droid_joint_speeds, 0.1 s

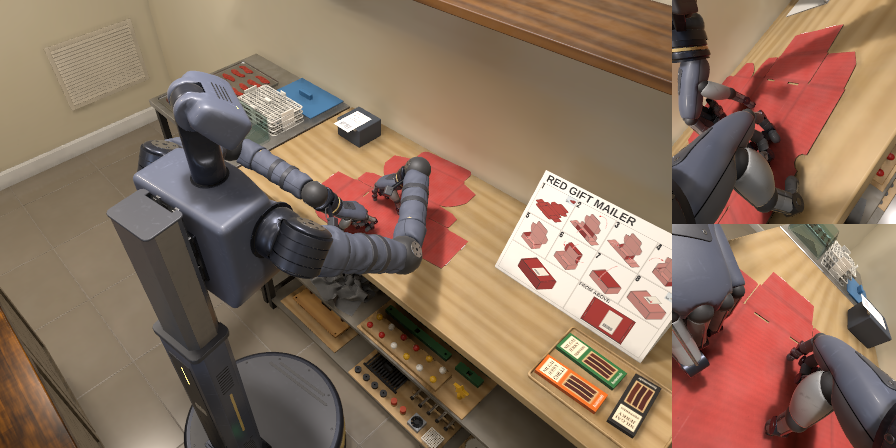R joints 50 16 -44 64 72 -74 -57, 600 -59 815, 2 0 -100, 12 99 0, 58, tips 8 -2 124, 13 98 125, 6 44 72, -10 41 64, -21 39 58. L joints 62 21 -97 107 23 -62 68, 456 -57 801, 5 -4 -100, -83 55 -7, 31, tips 18 -14 108, 16 -78 107, 6 -43 75, -10 -40 67, -21 -39 60. Torso joints 686. Base. Camera -437 -774 1975, 53 48 -70, 63 -77 -5

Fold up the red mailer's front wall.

[0.00, 0.00, 0.00, 0.00, 0.00, 0.00, 0.00, 0.41, 0.000, 0.000, 0.000, 0.000, 0.000, 0.000, 0.000, 0.000, 0.000, 0.000, 0.000, 0.000, 0.000, 0.000, 0.000, 0.05, 0.00, 0.04, 0.04, 0.08, -0.06, -0.03, 0.83, -0.010, -0.013, -0.004, 0.000, 0.000, 0.000, 0.000, 0.000, 0.000, 0.000, 0.000, 0.000, 0.000, 0.000, 0.000, 0.000, 0.000, 0.000, 0.00]
